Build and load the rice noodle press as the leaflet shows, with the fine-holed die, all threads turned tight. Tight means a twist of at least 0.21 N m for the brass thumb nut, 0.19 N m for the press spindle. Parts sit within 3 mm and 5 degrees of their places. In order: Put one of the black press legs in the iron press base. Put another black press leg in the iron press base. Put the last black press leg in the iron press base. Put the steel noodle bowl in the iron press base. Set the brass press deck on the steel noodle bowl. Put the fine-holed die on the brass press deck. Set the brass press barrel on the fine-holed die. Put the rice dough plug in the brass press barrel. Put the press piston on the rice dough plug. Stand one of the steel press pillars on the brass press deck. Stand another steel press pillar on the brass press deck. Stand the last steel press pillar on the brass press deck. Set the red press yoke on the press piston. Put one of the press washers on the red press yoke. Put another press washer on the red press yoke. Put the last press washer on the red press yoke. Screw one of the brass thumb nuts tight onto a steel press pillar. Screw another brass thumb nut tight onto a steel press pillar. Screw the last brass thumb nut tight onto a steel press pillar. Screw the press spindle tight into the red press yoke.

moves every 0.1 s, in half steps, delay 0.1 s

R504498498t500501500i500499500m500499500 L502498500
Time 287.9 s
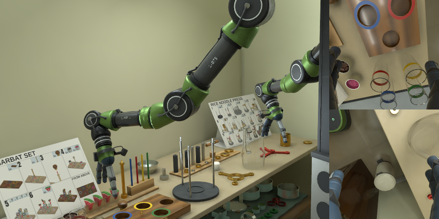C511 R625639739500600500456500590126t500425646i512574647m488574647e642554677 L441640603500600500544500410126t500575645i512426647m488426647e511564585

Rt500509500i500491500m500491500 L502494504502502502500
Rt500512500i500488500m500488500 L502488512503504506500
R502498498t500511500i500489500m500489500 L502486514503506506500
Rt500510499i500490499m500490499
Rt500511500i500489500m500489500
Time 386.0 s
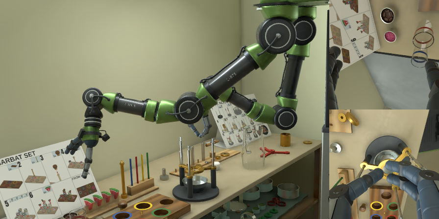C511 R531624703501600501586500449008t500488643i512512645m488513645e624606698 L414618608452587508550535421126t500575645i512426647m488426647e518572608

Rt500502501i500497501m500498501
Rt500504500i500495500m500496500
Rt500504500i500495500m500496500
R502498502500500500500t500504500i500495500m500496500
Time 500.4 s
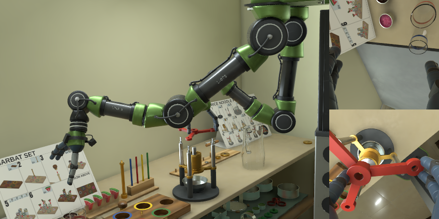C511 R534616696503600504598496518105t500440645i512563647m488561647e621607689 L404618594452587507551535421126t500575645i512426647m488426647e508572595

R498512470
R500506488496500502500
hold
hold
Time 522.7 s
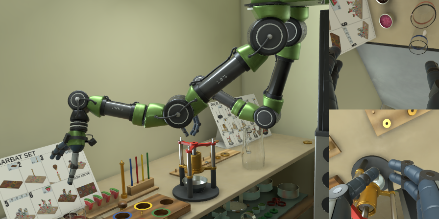C511 R523629733500600500591500542014t500484646i512515647m488515646e608604700 L404617594451587508551535421126t500575645i512426647m488426647e508572595

R570592638502554500500
R570594638502554500500
R568596635502554500500
R565598631502554500500
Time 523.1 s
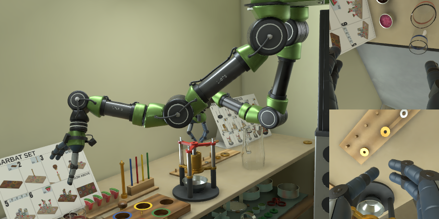C511 R534644756500600499599500513014t500484646i512515647m488515646e614605701 L404617594451587508551535421126t500575645i512426647m488426647e508572595

R559596617502552500500
R551590598502548500500
R535578570504538501500
R521566542504526501500
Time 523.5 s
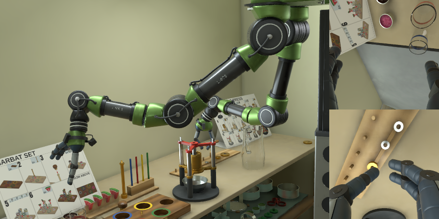C511 R544660774500600499599499484014t500484646i512515647m488515646e615604704 L404617594451587507551535421126t500575645i512426647m488426647e508572595

R510546519
R505526505502506500500
hold
hold
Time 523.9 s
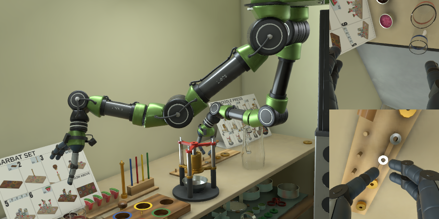C511 R545667778500600500597500476014t500484646i512515647m488515646e615604705 L404617594451587507551535421126t500575645i512426647m488426647e508572595

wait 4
R500498498
hold
hold
hold
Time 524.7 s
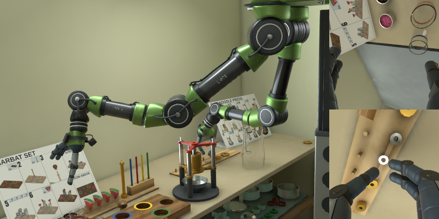C511 R545667778500600500597500476014t500484646i512515647m488515646e615604705 L404617594451587507551535421126t500575645i512426647m488426647e508572595

hold
R500514500
R500532500
R500546500
R500548502
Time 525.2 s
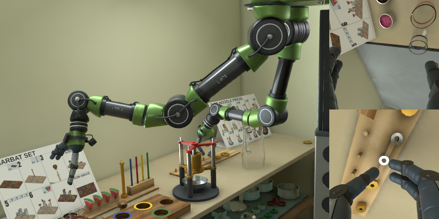C511 R545669778500600500597500476014t500484646i512515647m488515646e615604706 L404617594451587507551535421126t500575645i512426647m488426647e508572595

R500542502
R502532500
R502520498
R504510498
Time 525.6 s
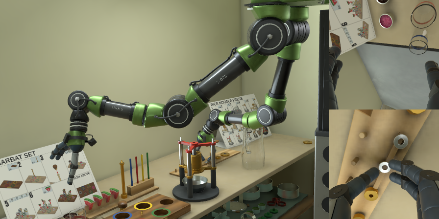C511 R544676778500600500597500476014t500484646i512515647m488515646e614604707 L404617594451587507551535421126t500575645i512426647m488426647e508572595

hold
hold
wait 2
Rt500506499i500496500m500496500
hold
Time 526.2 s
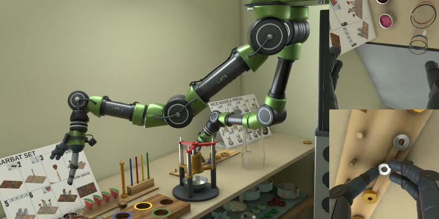C511 R545678778500600500597500476014t500484646i512515646m488515646e614604707 L404617594451587507551535421126t500575645i512426647m488426647e508572595

Rt500505500i500496500m500496500
Rt500504500i500496500m500496500
Rt500504500i500495500m500496500
Rt500505500i500499500m500499500
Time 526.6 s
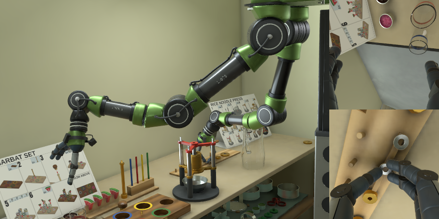C511 R545678778500600500597500476006t500489645i512512647m488512647e614604707 L404617594451587507551535421126t500575645i512426647m488426647e508572595

R502502500t500501500i500499500m500499500
Rt500507496i500494497m500494497
Rt500514492i500487494m500487494
R502502500t500519489i500483492m500483492
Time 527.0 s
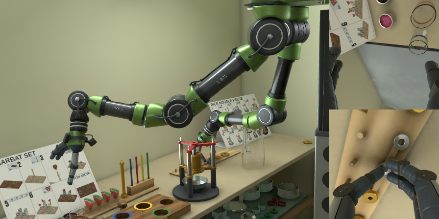C511 R545678778500600500597500476002t500492645i512511647m488511647e614604707 L404617594451587507551535421126t500575645i512426647m488426647e508572595

hold
hold
hold
R502502500
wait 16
R502492500
R502480500
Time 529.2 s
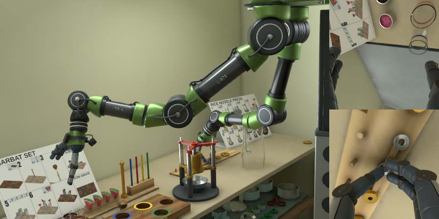C511 R545678778500600500597500476002t500492645i512511647m488510647e614604707 L404617594451587507551535421126t500575645i512426647m488426647e508572595

R502464498500496500500
R501448492500492500500
R497436478500484500500
R493426463500478500500
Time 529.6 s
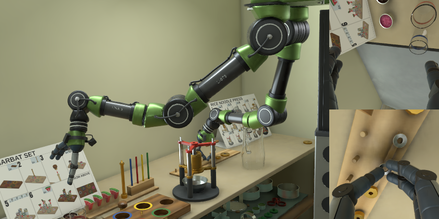C511 R545673778500600500597500477002t500492645i512511647m488510647e615604706 L404617594451587507551535421126t500575645i512426647m488426647e508572595

R488420441498472500500
R484418423498468500500
R480416408498464500500
R479418400500462500500
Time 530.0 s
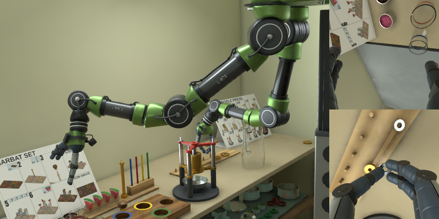C511 R543661770500600500600500491002t500492645i512511647m488510647e617605702 L404617594451587507551535421126t500575645i512426647m488426647e508572595

R478420394500462500500
R478424390498462500500
R478426388498464500500
R477430386498464500500
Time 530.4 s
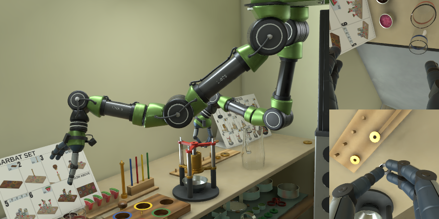C511 R539648753500600501599500512002t500492645i512511647m488510647e619606697 L404617594451587507551535421126t500575645i512426647m488426647e508572595

R475432386498464500500
R475432386498462500500
R475434384498462498500
R477434382498462498500
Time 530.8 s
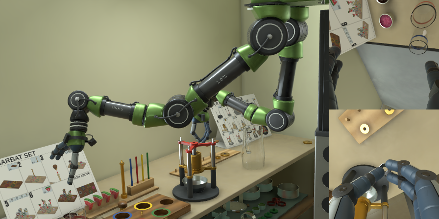C511 R535637735500600501595500532002t500492645i512511647m488510647e620606694 L404617594451587507551535421126t500575645i512426647m488426647e508572595

R475436382498462500500
R475436382498462500500
R475438382498462500500
R475440382498462500500
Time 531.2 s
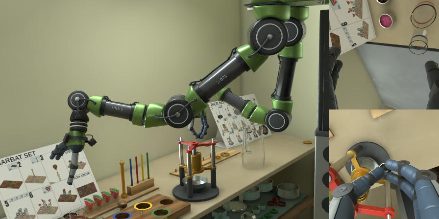C511 R530626715500600501585500552002t500492645i512511647m488510647e618606693 L404617594451587507551535421126t500575645i512426647m488426647e508572595

R475442380498462500500
R475446380498460500500
R474450378498458500500
R477454380498458500500
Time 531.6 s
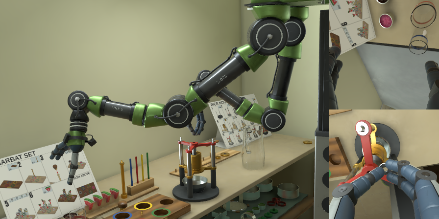C511 R526617696500600501572499569002t500492645i512511647m488510647e611605692 L404617594451587507551535421126t500575645i512426647m488426647e508572595

R477466386498458500500
R481480396498460500500
R483502417498464500500
R488520441498468500500
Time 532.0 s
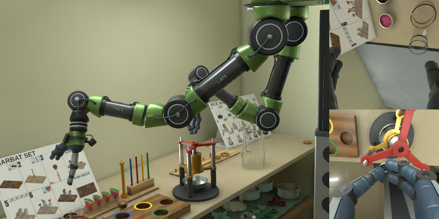C511 R522611677500600501554499584002t500492645i512511647m488510647e603603689 L404618594452587507551535421126t500575645i512426647m488426647e508572595

R496532466498478500500
R500532484
hold
R504512499
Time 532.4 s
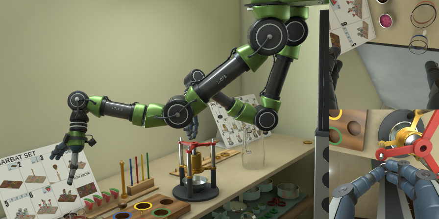C511 R520615669500600500541500591002t500492645i512511647m488510647e602603687 L404618594452587508551535421126t500575645i512426647m488426647e508572595

hold
hold
hold
R502498502
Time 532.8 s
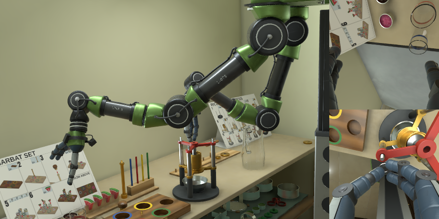C511 R520616669500600500541500591002t500492645i512511647m488510647e602603687 L404618594452587508551535421126t500575645i512426647m488426647e508572595

hold
hold
R502498504
hold
hold
R504498501
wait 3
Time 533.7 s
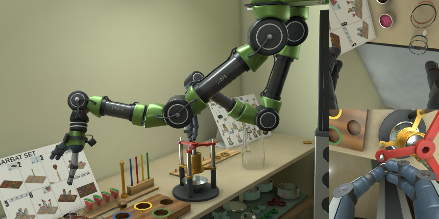C511 R520616669500600500541500591002t500492645i512511647m488510647e602603687 L404618594452587508551535421126t500575645i512426647m488426647e508572595

R502500500
R498504500
R494508501
R492508501
R492508499
